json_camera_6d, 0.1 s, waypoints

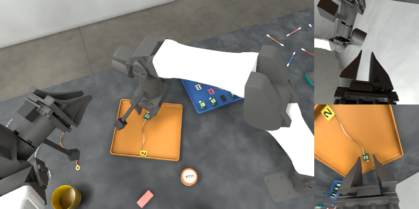R -37 32 690, 0 41 91, -89 -41 19, 34. L -172 -16 529, 53 -76 38, -83 -36 43, 26. Camera 656, -2 -44 -90
{"right": {"position": [-0.037, 0.032, 0.690], "rotation": [-0.447, 0.818, -0.362, -0.894, -0.407, 0.185], "gripper": 0.034}, "left": {"position": [-0.172, -0.016, 0.529], "rotation": [0.187, 0.542, 0.820, -0.827, -0.364, 0.429], "gripper": 0.026}}

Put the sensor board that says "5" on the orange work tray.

{"right": {"position": [-0.044, 0.006, 0.644], "rotation": [-0.453, 0.813, -0.366, -0.891, -0.411, 0.192], "gripper": 0.034}, "left": {"position": [-0.173, -0.016, 0.530], "rotation": [0.188, 0.542, 0.819, -0.829, -0.359, 0.428], "gripper": 0.026}}
